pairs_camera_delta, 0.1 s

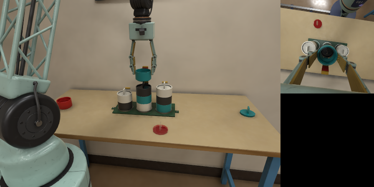R 16 -127 957, 3 92 39, -98 -4 17, 88. Base. Camera 1289, -3 -92 -39

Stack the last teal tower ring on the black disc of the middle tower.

position x=-1 y=-1 z=+0 rotation rx=+0.1 ry=+0.2 rz=-0.3 grip=-9
